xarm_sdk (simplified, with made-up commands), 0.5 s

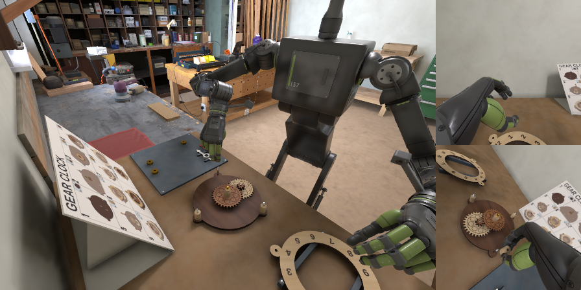R 453 -129 942, -1 0 -100, 89 46 -1, 10, tips 15 33 124, 24 59 126, 7 58 125, -10 42 56, -22 42 51. L 564 308 1021, 60 -55 -58, -78 -24 -57, 45, tips 15 -17 124, 24 -77 125, 7 -77 125, -10 -40 66, -21 -39 60. Base. Camera 886 252 1362, -63 -55 -54, -67 75 2
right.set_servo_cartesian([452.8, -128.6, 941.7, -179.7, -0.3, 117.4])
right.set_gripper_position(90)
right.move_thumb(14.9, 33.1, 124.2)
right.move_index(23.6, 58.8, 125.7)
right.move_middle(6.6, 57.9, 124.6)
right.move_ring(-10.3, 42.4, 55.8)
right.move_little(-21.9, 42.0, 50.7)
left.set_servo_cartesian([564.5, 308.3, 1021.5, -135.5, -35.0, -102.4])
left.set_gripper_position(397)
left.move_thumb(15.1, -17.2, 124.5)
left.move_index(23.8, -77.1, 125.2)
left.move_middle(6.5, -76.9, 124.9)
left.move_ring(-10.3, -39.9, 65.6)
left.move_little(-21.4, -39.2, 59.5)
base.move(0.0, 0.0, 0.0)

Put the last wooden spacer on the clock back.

right.set_servo_cartesian([455.1, -119.8, 931.8, -180.0, -0.4, 117.5])
right.set_gripper_position(0)
right.move_thumb(15.9, 42.4, 121.3)
right.move_index(23.2, 53.4, 124.0)
right.move_middle(6.5, 54.6, 123.3)
right.move_ring(-10.5, 42.7, 55.7)
right.move_little(-21.1, 41.2, 51.1)
left.set_servo_cartesian([563.8, 307.8, 1022.2, -135.4, -35.0, -102.5])
left.set_gripper_position(394)
left.move_thumb(15.1, -17.6, 124.0)
left.move_index(23.8, -76.6, 125.3)
left.move_middle(6.5, -77.0, 124.9)
left.move_ring(-10.4, -40.0, 65.8)
left.move_little(-21.7, -38.8, 60.3)
